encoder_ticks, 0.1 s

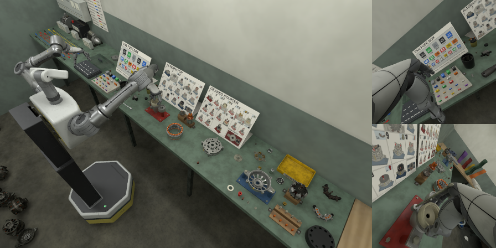R joints 108 31 -119 67 -72 96 -48, 642 -150 133, -16 0 -99, -1 -100 0, 62, tips 12 10 134, 26 87 135, 7 89 136, -11 47 60. L joints -10 85 44 138 87 -89 42, 432 458 305, 0 0 -100, -100 0 0, 104, tips 9 10 133, 25 -112 135, 6 -113 135, -11 -113 131. Torso joints 703. Base. Camera -109 -1127 1254, 49 43 -76, 67 -74 2
3278,2405,700,2812,1225,3136,1507,62,12,10,134,26,87,135,7,89,136,-11,47,60,1939,3017,2544,3618,3036,1034,2531,104,9,10,133,25,-112,135,6,-113,135,-11,-113,131,703,0,0,2048

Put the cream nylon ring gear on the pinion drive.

3273,2403,699,2813,1222,3131,1510,47,12,19,134,25,82,135,7,85,135,-11,46,60,1939,3017,2544,3618,3036,1034,2532,104,9,10,133,25,-112,135,6,-113,135,-11,-113,131,703,0,0,2048
